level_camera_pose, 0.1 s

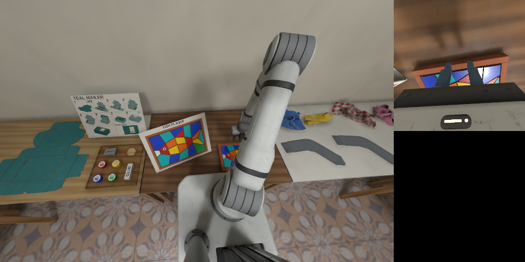R 269 757 449, 1 100 0, 100 -1 -2, 32. Base. Camera 820, 0 83 56, 100 0 0
R567689362501600500600499498032 B500500500

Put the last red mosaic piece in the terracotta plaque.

R557689374500600501600500501032
